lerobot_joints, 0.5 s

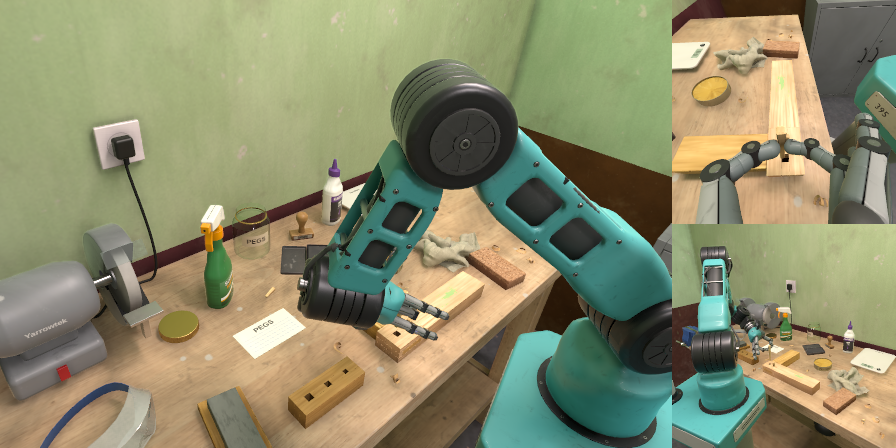R joints -36 46 121 51 49 -159, 333 8 928, -22 -79 -58, -97 25 3, 3, tips 0 -11 108, 19 74 118, 0 7 110, -19 73 118. Camera 148 597 1466, 41 -73 -54, -85 -52 7
{"j1.pos": -35.5, "j2.pos": 46.1, "j3.pos": 121.0, "j4.pos": 50.5, "j5.pos": 48.5, "j6.pos": -159.1, "grip.pos": 3, "thumb_x.pos": 0.0, "thumb_y.pos": -11.3, "thumb_z.pos": 107.6, "index_x.pos": 19.3, "index_y.pos": 73.9, "index_z.pos": 117.7, "middle_x.pos": 0.0, "middle_y.pos": 6.6, "middle_z.pos": 109.7, "ring_x.pos": -19.3, "ring_y.pos": 73.3, "ring_z.pos": 118.1}

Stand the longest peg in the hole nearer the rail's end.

{"j1.pos": -36.5, "j2.pos": 48.6, "j3.pos": 120.3, "j4.pos": 51.9, "j5.pos": 49.0, "j6.pos": -159.6, "grip.pos": 0, "thumb_x.pos": 0.0, "thumb_y.pos": -8.1, "thumb_z.pos": 105.4, "index_x.pos": 19.3, "index_y.pos": 75.9, "index_z.pos": 116.2, "middle_x.pos": 0.0, "middle_y.pos": 2.0, "middle_z.pos": 107.1, "ring_x.pos": -19.3, "ring_y.pos": 76.3, "ring_z.pos": 116.3}
